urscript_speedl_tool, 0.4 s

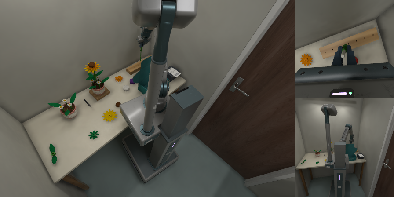R 4 774 1180, -18 93 32, 88 0 48, 9. Base. Camera 1019, 6 79 61, 100 -8 0

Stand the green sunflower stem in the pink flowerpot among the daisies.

speedl(in_tool([-0.009, -0.225, -0.137, -0.02, 0.11, 0.03]), a=5)
rq_move(239)
set_base([0.000, 0.000, 0.000])
